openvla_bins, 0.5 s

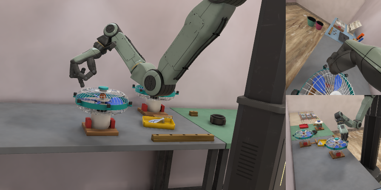R -263 -46 1295, -10 99 10, -97 -7 -25, 0, tips 40 62 101, 25 49 146, 7 53 90, -14 48 80. Base. Camera 466, 12 -97 -20

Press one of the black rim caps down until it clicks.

125 148 132 129 124 127 0 126 125 127 128 128 126 128 128 128 128 128 128 128 128 128
